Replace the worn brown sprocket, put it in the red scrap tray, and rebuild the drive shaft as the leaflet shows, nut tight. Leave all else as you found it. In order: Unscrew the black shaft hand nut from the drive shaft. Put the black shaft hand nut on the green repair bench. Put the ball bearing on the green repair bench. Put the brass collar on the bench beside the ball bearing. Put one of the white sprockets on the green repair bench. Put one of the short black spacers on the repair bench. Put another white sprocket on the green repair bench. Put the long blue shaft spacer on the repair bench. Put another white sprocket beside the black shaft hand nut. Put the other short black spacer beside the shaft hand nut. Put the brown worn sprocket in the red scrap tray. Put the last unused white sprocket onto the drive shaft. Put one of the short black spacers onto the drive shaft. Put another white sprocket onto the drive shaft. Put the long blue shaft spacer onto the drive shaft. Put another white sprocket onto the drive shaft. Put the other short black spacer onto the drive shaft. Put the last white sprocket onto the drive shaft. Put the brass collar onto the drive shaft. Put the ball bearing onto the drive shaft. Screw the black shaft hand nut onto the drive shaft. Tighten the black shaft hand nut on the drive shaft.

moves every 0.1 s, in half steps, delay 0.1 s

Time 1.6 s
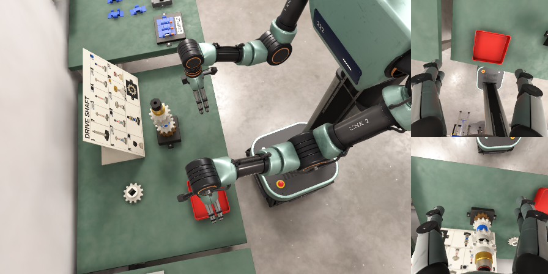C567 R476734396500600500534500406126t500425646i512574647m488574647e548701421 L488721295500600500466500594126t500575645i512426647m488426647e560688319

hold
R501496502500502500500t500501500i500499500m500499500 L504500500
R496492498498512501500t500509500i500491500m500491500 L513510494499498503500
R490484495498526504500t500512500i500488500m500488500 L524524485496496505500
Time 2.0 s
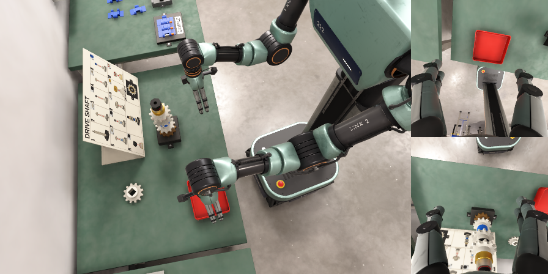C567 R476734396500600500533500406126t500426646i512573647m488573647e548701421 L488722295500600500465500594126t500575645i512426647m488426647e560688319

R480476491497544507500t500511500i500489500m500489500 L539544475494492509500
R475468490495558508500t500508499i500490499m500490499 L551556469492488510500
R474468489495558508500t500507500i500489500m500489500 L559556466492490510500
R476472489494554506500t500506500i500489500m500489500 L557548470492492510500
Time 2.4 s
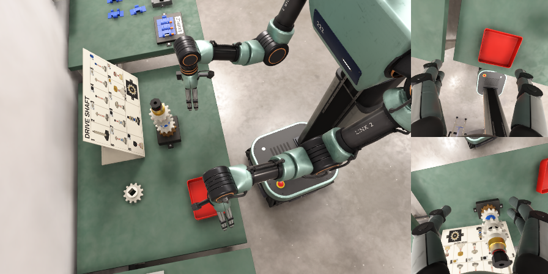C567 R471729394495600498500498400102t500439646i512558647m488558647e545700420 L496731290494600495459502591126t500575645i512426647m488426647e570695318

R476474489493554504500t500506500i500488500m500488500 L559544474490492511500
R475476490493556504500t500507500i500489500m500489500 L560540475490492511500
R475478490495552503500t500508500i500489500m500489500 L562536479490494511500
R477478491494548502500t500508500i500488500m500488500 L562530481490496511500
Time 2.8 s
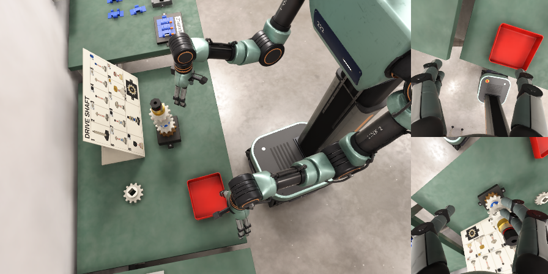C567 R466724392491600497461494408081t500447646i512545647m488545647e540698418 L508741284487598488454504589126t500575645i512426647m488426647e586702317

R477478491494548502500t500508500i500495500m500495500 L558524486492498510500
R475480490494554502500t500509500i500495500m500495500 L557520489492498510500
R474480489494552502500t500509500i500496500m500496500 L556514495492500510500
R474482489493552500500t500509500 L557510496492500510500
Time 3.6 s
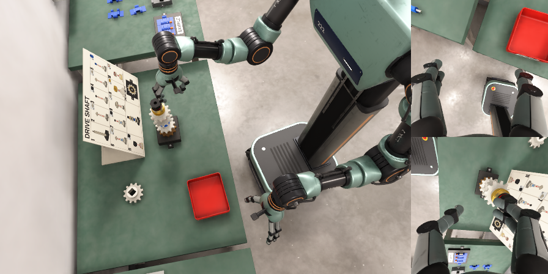C567 R454717387489599496408489462050t500464645i512531646m488531646e529691415 L530747281474594478453507588126t500575645i512426647m488426647e619705315

R462480486494576494500t500500501i500504500m500504500 L566488524494508513500
R465480487496576493500t500499500 L561482527497508514500
R465482490497576492500i500504501m500504501 L551480531499508513500
R466484491497574492500 L542480532500508512500
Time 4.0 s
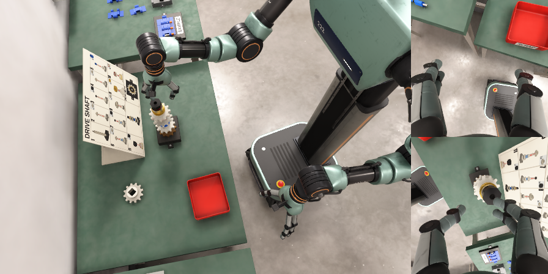C567 R446713383493600498401493515050t500466646i512533646m488533646e520684413 L542744286464590477457506590126t500575645i512426647m488426647e639700315

R470488493499566491500 L539476539502510511500
R476490496500556493500 L540472543505512511500
R486490500501540494500 L535474539504510509500
R493492500501526497500 L526482529502506506500
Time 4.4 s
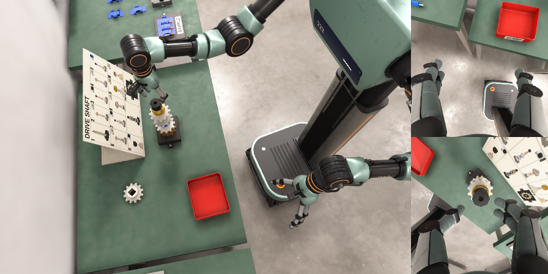C567 R440711382499600500417499556053t500465645i512534647m488534647e512675412 L550739294455588481464501593126t500575645i512426647m488426647e654692313

R497494499499514498500 L513490516502502503500
L503496505501502502500
hold
hold
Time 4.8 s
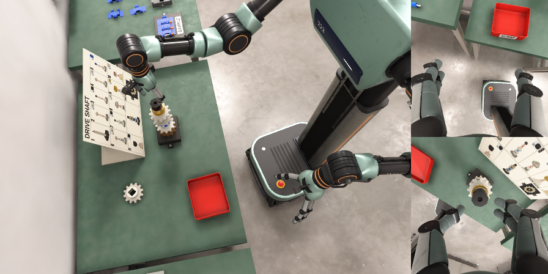C567 R439710382500600500423500563053t500465645i512534647m488534647e510672411 L552738296453587483466500594126t500575645i512426647m488426647e659688313

hold
hold
hold
hold
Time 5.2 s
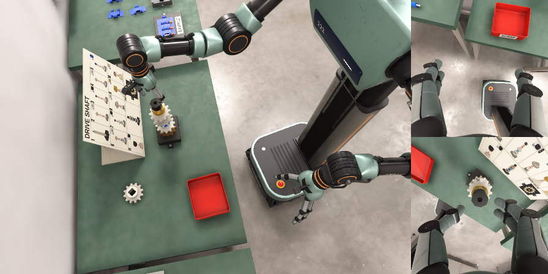C567 R439710382500600500423500563053t500465645i512534647m488534647e510673412 L552738296453587483466500594126t500575645i512426647m488426647e659688312

L501498502
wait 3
R505498504 L504496502
R505496504
hold
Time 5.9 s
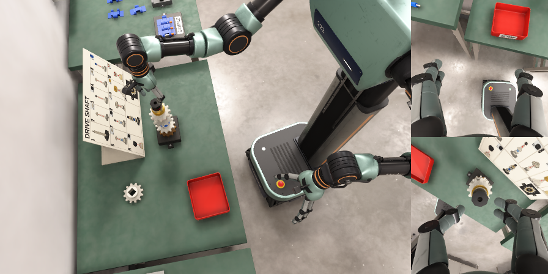C567 R439710382500600500423500563053t500465645i512534647m488534647e510673412 L552737296453587483466500594126t500575645i512426647m488426647e659688312

hold
hold
R501502502500506500500
R501506502500514500500
R502512503500524500500
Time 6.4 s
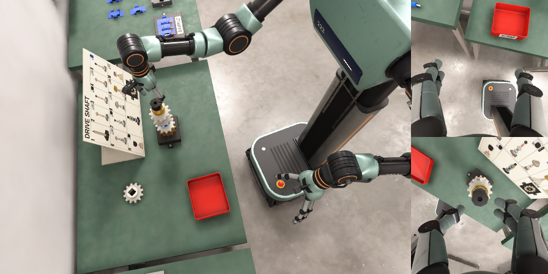C567 R439710382500600500424500565053t500465645i512534647m488534647e510673412 L552737296453587483466500594126t500575645i512426647m488426647e659688312

R502516503500532500500
R502518503500534500500
R501518502501532502500t500504500i500496500m500496500
R501530502501520502500t500512500i500488500m500488500
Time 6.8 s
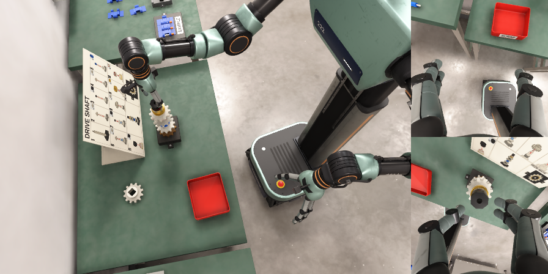C567 R439714382500600500440500580053t500465645i512534647m488534647e510674412 L552737296453587483466500594126t500575645i512426647m488426647e659688312

R501540502500510500500i500488500m500488500
R502536503t500512500i500488500m500488500
R501524502498500501500t500505499i500495499m500495499
R502518503t500504499
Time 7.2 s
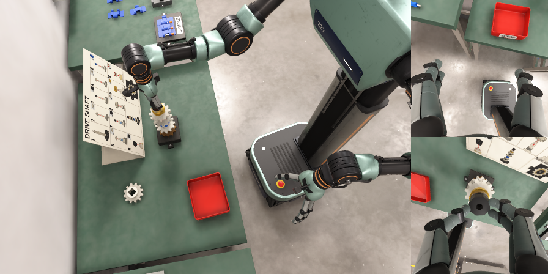C567 R439720382500600500446500584032t500475645i512524647m488523647e511675412 L552737296453587483466500594126t500575645i512426647m488426647e659688312

Ri500496498
hold
hold
L499498503
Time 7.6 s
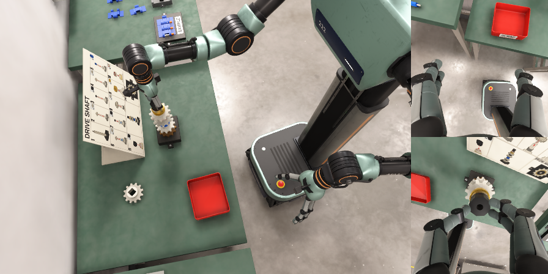C567 R439720382499600499446500584032t500475645i512525646m488524646e511675413 L553737296453587483466500594126t500575645i512426647m488426647e659688312

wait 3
R500516504502498499500
R500516504502492499500
R500516504502474499500
R500516504502456499500
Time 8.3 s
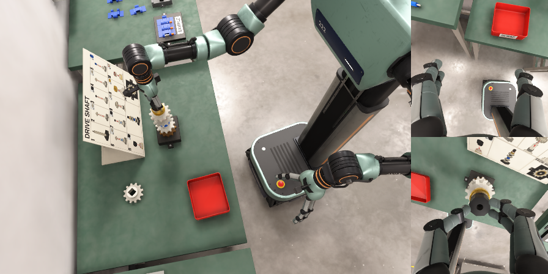C567 R439720382500600499445500583032t500475645i512525646m488524646e511675413 L553737296453587483466500594126t500575645i512426647m488426647e659688312

R500516504502444499500
R500512504500438500500
R501506502500422500500t500507498i500494499
R502502503501404502500t500508498m500496499
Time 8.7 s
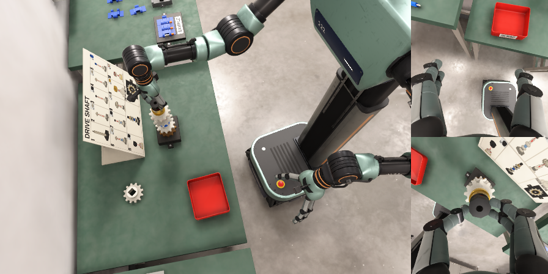C567 R439722382500600500419500559034t500473645i512525646m488524646e511675413 L552737296453587483466500594126t500575645i512426647m488426647e659688312

R502500503501392502500t500510498i500494499
R502498503500392500500t500511497m500494498
R503498501500390500500t500511497i500491498
R503498501500390500500i500490497m500493498
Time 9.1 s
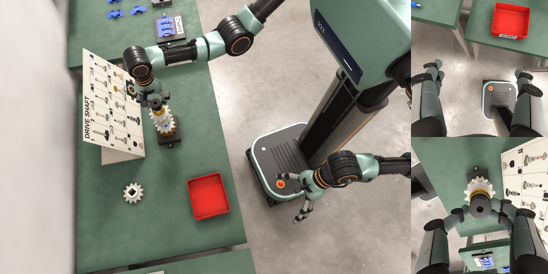C567 R439723382500600500400500491034t500474645i512526647m488524646e512676413 L552737296453587483466500594126t500575645i512426647m488426647e659688312

R504496495500392500500t500511497i500487497
R505496497500392500500t500512496i500485496
R507496496499390498500
R511496495499390498500t500513496i500483496m500494499
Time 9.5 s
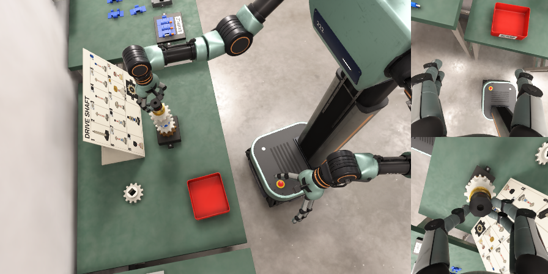C567 R438723383499600501435500424031t500476645i512528647m488521646e512676413 L552737297453587483466500594126t500575645i512426647m488426647e659688312

R512496497500388500500
R514496496502388499500t500514496i500482495m500492498
R515498497502392499500
R516498502501390497500t500516494i500481494m500491497
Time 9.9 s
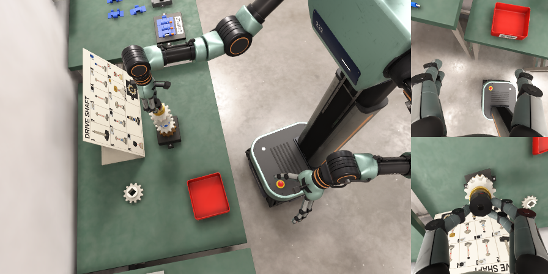C567 R437722382499600500507500400031t500476645i512527647m488522646e512676413 L552737296453587483466500594126t500575645i512426647m488426647e660687312

R515498505501392497500
R516498506502392499500t500518493i500480494m500491497
R514498507502394499500
R514498510503394498500t500520492i500480493m500490497
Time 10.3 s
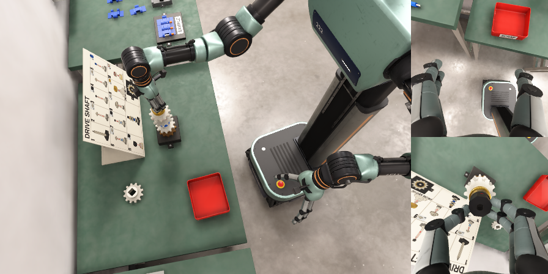C567 R438722381499600499576500435031t500475645i512526647m488521646e512676412 L552737296453587483466500594126t500575645i512426647m488426647e660687312

R510498512503392498500
R509498513502398499500t500522491i500480493m500490497
R507496515502436499500
R505498516502474499500
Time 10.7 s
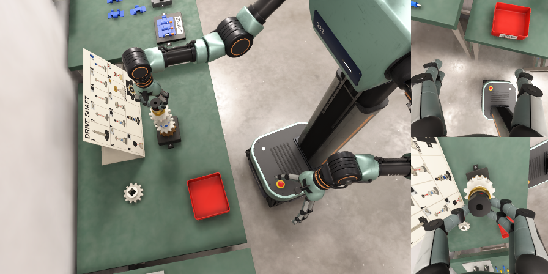C567 R439722380499600500600501505030t500475645i512525647m488519646e512676412 L552737296453587483466500594126t500575645i512426647m488426647e660687312

hold
hold
R503498505500500500500
hold
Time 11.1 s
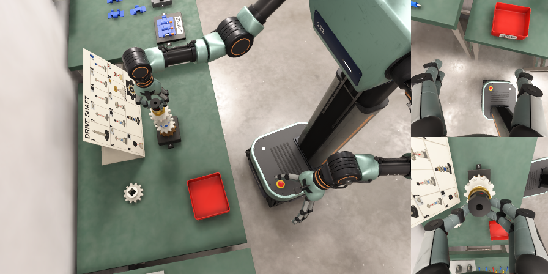C567 R439722380500600500598500517030t500475645i512525647m488519646e512676412 L552737296453587483466500594126t500575645i512426647m488426647e660687312

hold
hold
R502498503500500500500
hold
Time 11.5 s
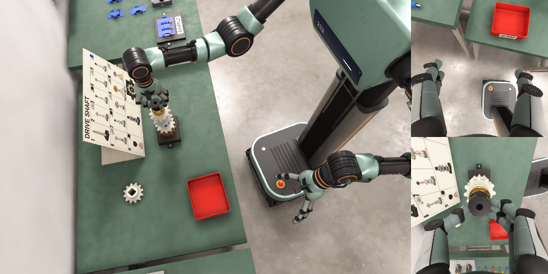C567 R439722380500600499598500518030t500475645i512525647m488519646e512675412 L552737296453587483466500594126t500575645i512426647m488426647e659687312

hold
R502498503
R501498502500500500500
hold
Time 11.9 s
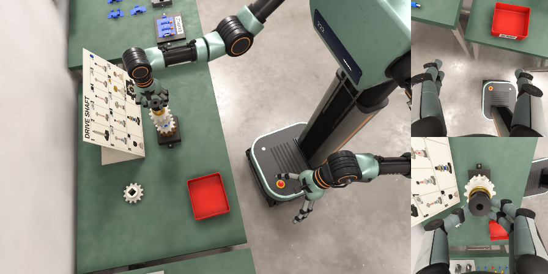C567 R439722380500600499598500518030t500475645i512526647m488519646e512675412 L552737296453587483466500594126t500575645i512426647m488426647e659687312

hold
hold
hold
R504496509500506500500t500512497i500488497m500495499
R504496517503510501500t500501500i500499500m500499500
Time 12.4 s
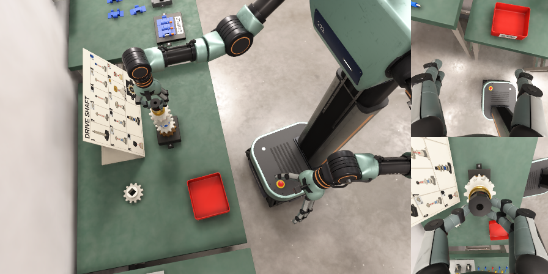C567 R439722380500600499598500518030t500476645i512526647m488519646e511675412 L552737296453587483466500594126t500575645i512426647m488426647e659688312

R504498517503512501500t500499500i500501500m500501500
R504498514502516499500t500498500i500503500m500502500
R504498514500552500500t500497500i500504500m500504500
R500498512500592500500t500496500i500506500m500509500
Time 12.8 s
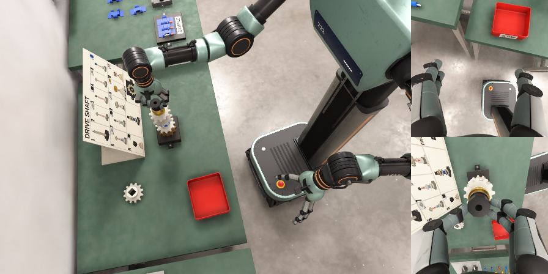C567 R439722381500600500600500506036t500471646i512527647m488522646e512676412 L552737296453587483466500594126t500575645i512426647m488426647e659687312

R501500509500612500500t500496500i500503500m500511500
R501498502500618500500m500510500
R503498501500616500500t500499500m500504500
R502496499500614500500
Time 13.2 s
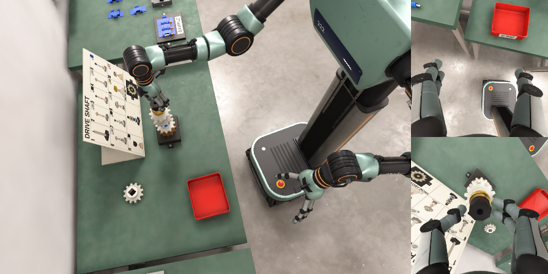C567 R439722382500600500574500433048t500467646i512531647m488532646e512676413 L552737297453587483466500594126t500575645i512426647m488426647e659688312

R503498501500616500500m500499500
R501498502500618500500
R502498503500616500500
R502498503498616501500
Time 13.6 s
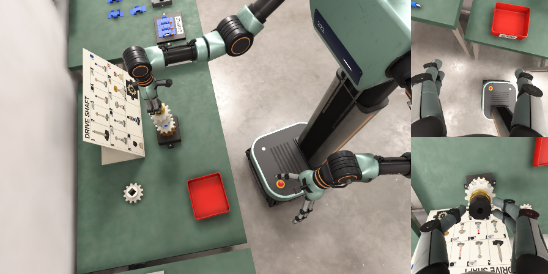C567 R439722382500600501500501400048t500467646i512531647m488532646e512676412 L552737296453587483466500594126t500575645i512426647m488426647e659688312

R504498502498616501500
R503498501500618500500
R501498502500618500500
R501498502500616500500
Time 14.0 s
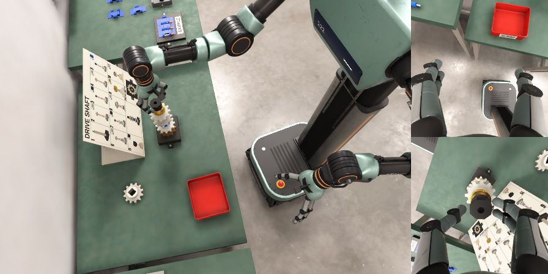C567 R439722382500600501425500434047t500467646i512531647m488532646e512676413 L552737296453587483466500594126t500575645i512426647m488426647e659688312

R501498502498614501500
R501498502498616501500
R502498503500614500500
R502498503500614500500
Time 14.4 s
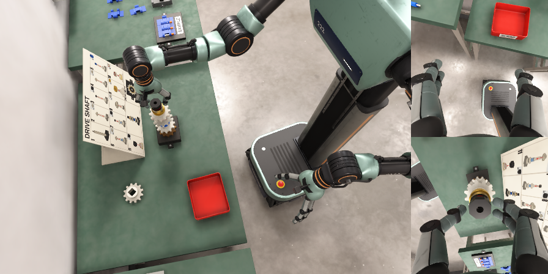C567 R439722382500600500401500511047t500467646i512531647m488532646e512676413 L552737296453587483466500594126t500575645i512426647m488426647e659688312

R503498501500616500500
R503498501500616500500
R501498502500614500500
R501498502500616500500
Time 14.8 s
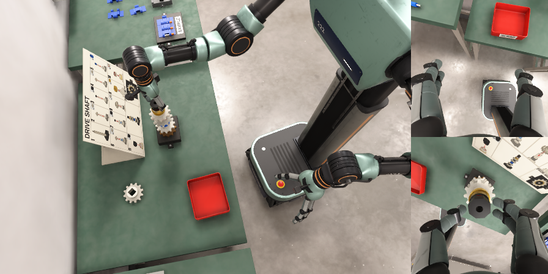C567 R439722382500600500441500581047t500467646i512531647m488532646e512676413 L552737296453587483466500594126t500575645i512426647m488426647e659688312

R501498502500616500500
R503498501500616500500t500504500i500495500m500496500
R504498502500614500500t500505500
R504498502500608500500t500505500i500494500m500495500
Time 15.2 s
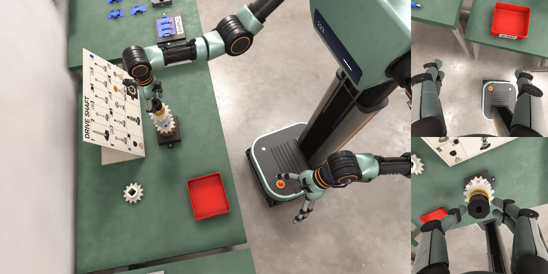C567 R439722382500600500520500598044t500469646i512529647m488531646e511675413 L552737296453587483466500594126t500575645i512426647m488426647e659688312

R501498502501568502500t500505500i500495500m500495500
Rt500501500
R502498503500498500500t500501499i500499499m500499500
R502498503500486500500t500507498i500495498m500497499
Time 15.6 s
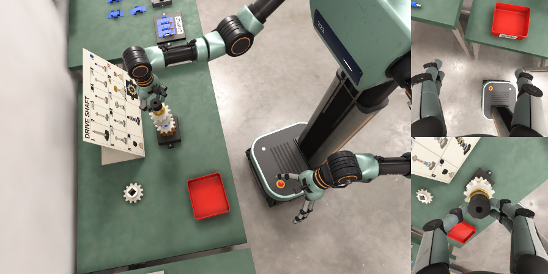C567 R439722382500600501557500582037t500471646i512525647m488525646e512675412 L552737296453587483466500594126t500575645i512426647m488426647e659688312

R502498503500448500500t500514496i500491497m500493498
R502498503500408500500t500519494i500488496m500489497
R504498502500386500500i500488497
R504498502500384500500i500487497
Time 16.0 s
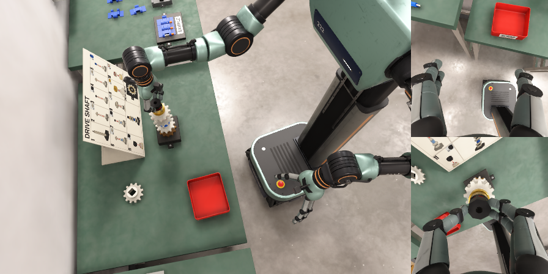C567 R439722382500600501515499599034t500473645i512523646m488524646e512676412 L552737296453587483466500594126t500575645i512426647m488426647e659688312

R502496503500384500500t500516495i500488497
R502496503499384498500
R504498502499382498500t500515496m500491498
R504498502500384500500i500489497m500492498
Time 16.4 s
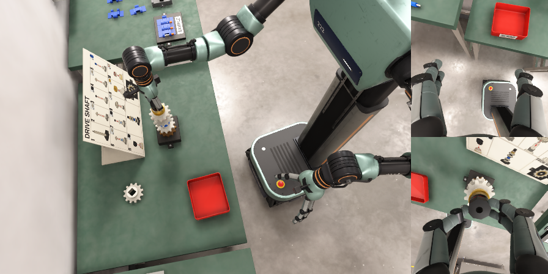C567 R439722382500600500436500577033t500473645i512523646m488524646e512675412 L552737296453587483466500594126t500575645i512426647m488426647e659687312

R504498502500386500500t500514496
R504498502500382500500
R502498503500384500500t500513496
R504498502499384498500i500489497m500492498
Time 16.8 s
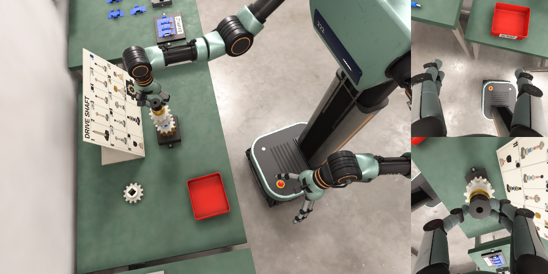C567 R439722382499600500400499505033t500473645i512524646m488524646e512676412 L552737296453587483466500594126t500575645i512426647m488426647e659687312

R504498502499382498500
R504498502500384500500t500512497
R505498504500386500500
R504498502502384499500
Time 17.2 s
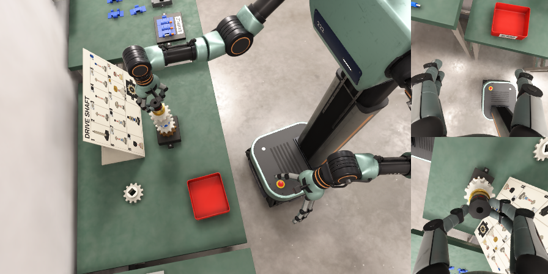C567 R439722382499600500430500429034t500473645i512524646m488524646e512676413 L552737296453587483466500594126t500575645i512426647m488426647e659688312

R504498502502382499500
R504498502500384500500
R504498502500384500500
R505498504500384500500
